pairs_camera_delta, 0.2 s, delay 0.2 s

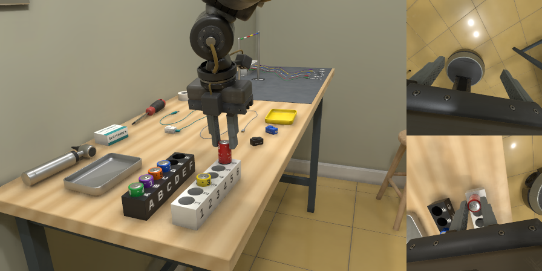R 42 10 703, 12 86 49, 90 12 -43, 25. L 111 156 -77, 4 94 35, -36 -31 88, 110. Camera 342, -4 -94 -35

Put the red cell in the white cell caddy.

R: position x=+1 y=+26 z=+10 grip=-25
